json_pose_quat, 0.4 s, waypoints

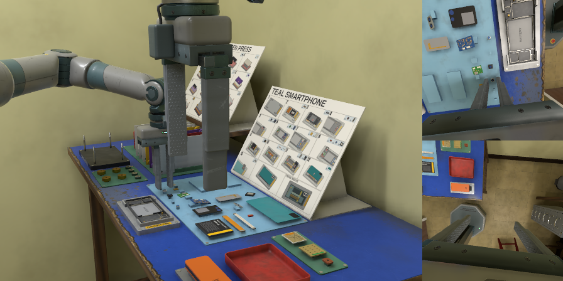R 389 -349 1119, 0 0 -100, 0 -100 0, 128. L 533 369 833, 0 0 -100, -100 -8 0, 23. Base. Camera 219 -871 1285, 33 91 -25, 94 -35 -2
{"right": {"position": [0.389, -0.349, 1.119], "rotation": [0.001, -1.000, 0.000, 0.001], "gripper": 0.128}, "left": {"position": [0.533, 0.369, 0.833], "rotation": [0.001, -0.735, 0.678, 0.002], "gripper": 0.023}, "base": [0.000, 0.000, 0.000]}

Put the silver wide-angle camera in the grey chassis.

{"right": {"position": [0.389, -0.349, 1.118]}, "left": {"position": [0.533, 0.369, 0.825], "rotation": [0.001, -0.726, 0.687, -0.002], "gripper": 0.017}, "base": [0.000, 0.000, -0.001]}
